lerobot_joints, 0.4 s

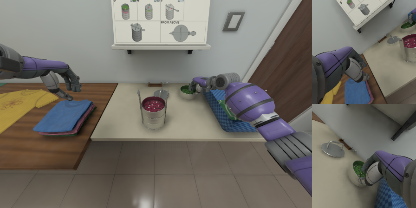R joints 83 35 -37 73 54 -49 -3, 722 -227 868, 29 10 -95, 89 33 31, 21, tips 15 29 125, 21 64 125, 4 65 125, -13 65 122. L joints 76 68 -14 132 67 -93 40, 468 273 1042, 14 -2 -99, -99 9 -14, 24, tips 15 -27 125, 21 -66 125, 4 -66 125, -12 -67 121. Torso joints 356. Base. Head 0 42. Camera 190 0 1242, 74 0 -67, 0 -100 0
{"right_j1.pos": 82.7, "right_j2.pos": 35.3, "right_j3.pos": -36.7, "right_j4.pos": 72.6, "right_j5.pos": 53.5, "right_j6.pos": -48.9, "right_j7.pos": -3.2, "right_grip.pos": 22, "right_thumb_x.pos": 15.2, "right_thumb_y.pos": 28.5, "right_thumb_z.pos": 124.6, "right_index_x.pos": 20.8, "right_index_y.pos": 64.4, "right_index_z.pos": 125.4, "right_middle_x.pos": 3.8, "right_middle_y.pos": 65.1, "right_middle_z.pos": 125.3, "right_ring_x.pos": -12.7, "right_ring_y.pos": 65.2, "right_ring_z.pos": 121.7, "left_j1.pos": 76.3, "left_j2.pos": 67.5, "left_j3.pos": -13.6, "left_j4.pos": 131.7, "left_j5.pos": 67.0, "left_j6.pos": -92.6, "left_j7.pos": 39.9, "left_grip.pos": 25, "left_thumb_x.pos": 15.1, "left_thumb_y.pos": -27.5, "left_thumb_z.pos": 124.5, "left_index_x.pos": 20.7, "left_index_y.pos": -66.0, "left_index_z.pos": 125.2, "left_middle_x.pos": 4.2, "left_middle_y.pos": -66.2, "left_middle_z.pos": 125.4, "left_ring_x.pos": -12.5, "left_ring_y.pos": -67.0, "left_ring_z.pos": 121.2, "t1.pos": 355.9, "forward.pos": 0.0, "left.pos": 0.0, "turn_left.pos": 0.0, "pan.pos": 0.1, "tilt.pos": 42.1}

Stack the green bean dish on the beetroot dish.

{"right_j1.pos": 82.1, "right_j2.pos": 35.1, "right_j3.pos": -36.7, "right_j4.pos": 72.2, "right_j5.pos": 53.4, "right_j6.pos": -47.9, "right_j7.pos": -3.5, "right_grip.pos": 22, "right_thumb_x.pos": 15.1, "right_thumb_y.pos": 28.4, "right_thumb_z.pos": 124.6, "right_index_x.pos": 20.8, "right_index_y.pos": 64.4, "right_index_z.pos": 125.4, "right_middle_x.pos": 3.8, "right_middle_y.pos": 64.4, "right_middle_z.pos": 125.3, "right_ring_x.pos": -12.7, "right_ring_y.pos": 65.2, "right_ring_z.pos": 121.7, "left_j1.pos": 76.4, "left_j2.pos": 67.5, "left_j3.pos": -13.8, "left_j4.pos": 131.7, "left_j5.pos": 66.8, "left_j6.pos": -92.6, "left_j7.pos": 39.9, "left_grip.pos": 25, "left_thumb_x.pos": 15.2, "left_thumb_y.pos": -27.4, "left_thumb_z.pos": 124.5, "left_index_x.pos": 20.6, "left_index_y.pos": -66.0, "left_index_z.pos": 125.2, "left_middle_x.pos": 4.4, "left_middle_y.pos": -66.2, "left_middle_z.pos": 125.2, "left_ring_x.pos": -12.5, "left_ring_y.pos": -67.1, "left_ring_z.pos": 121.2, "t1.pos": 355.9, "forward.pos": 0.1, "left.pos": -0.1, "turn_left.pos": 0.0, "pan.pos": 0.1, "tilt.pos": 42.1}
